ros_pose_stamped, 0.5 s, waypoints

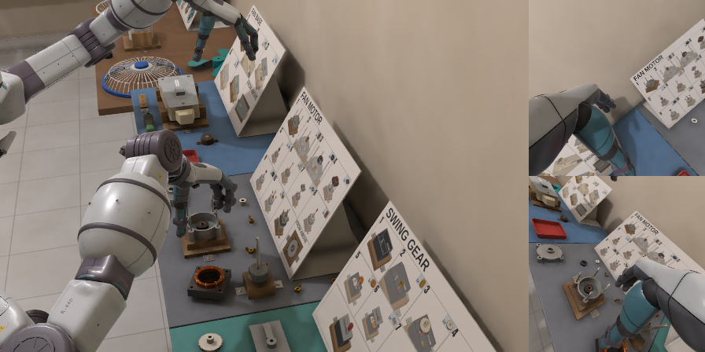R 650 -65 138, 2 1 -100, 73 68 2, 101, tips 21 -4 154, 33 118 155, 9 118 155. L 709 397 321, 0 0 -100, -100 0 0, 119, tips 22 14 152, 30 -130 154, 6 -130 154. Camera 737 -1275 1004, 3 84 -54, 100 -5 -2
right_pose: {position: {x: 0.6501, y: -0.0653, z: 0.1378}, orientation: {x: 0.400, y: 0.917, z: 0.007, w: 0.008}}
right_gripper: {position: 0.1014}
right_thumb: {thumb_x: 0.0213, thumb_y: -0.0036, thumb_z: 0.1539}
right_index: {index_x: 0.0333, index_y: 0.1180, index_z: 0.1546}
right_middle: {middle_x: 0.0090, middle_y: 0.1182, middle_z: 0.1545}
left_pose: {position: {x: 0.7091, y: 0.3974, z: 0.3209}, orientation: {x: 0.707, y: -0.707, z: 0.001, w: 0.000}}
left_gripper: {position: 0.1190}
left_thumb: {thumb_x: 0.0215, thumb_y: 0.0137, thumb_z: 0.1519}
left_index: {index_x: 0.0299, index_y: -0.1296, index_z: 0.1536}
left_middle: {middle_x: 0.0058, middle_y: -0.1301, middle_z: 0.1545}

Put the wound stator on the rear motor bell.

right_pose: {position: {x: 0.6572, y: -0.1396, z: 0.1175}, orientation: {x: 0.224, y: 0.975, z: 0.003, w: -0.001}}
right_gripper: {position: 0.0904}
right_thumb: {thumb_x: 0.0215, thumb_y: -0.0005, thumb_z: 0.1533}
right_index: {index_x: 0.0343, index_y: 0.1165, index_z: 0.1544}
right_middle: {middle_x: 0.0090, middle_y: 0.1156, middle_z: 0.1546}
left_pose: {position: {x: 0.7092, y: 0.3973, z: 0.3210}, orientation: {x: 0.707, y: -0.707, z: 0.000, w: 0.000}}
